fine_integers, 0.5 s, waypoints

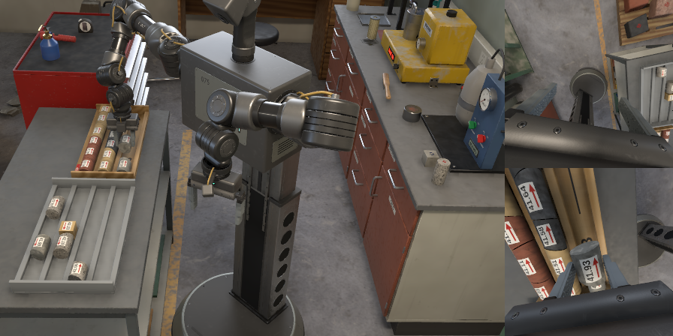R 121 -526 920, 0 0 -100, -71 70 0, 49. L 384 247 1242, 0 0 -100, 34 -94 0, 110. Base. Camera 1066 949 2128, -60 -52 -61, -69 72 5
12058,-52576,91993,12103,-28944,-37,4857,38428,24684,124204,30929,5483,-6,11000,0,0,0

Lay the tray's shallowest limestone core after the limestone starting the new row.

12375,-52373,87155,12014,-28714,-1214,2929,38485,24680,124181,30929,5483,-16,11000,2,0,1
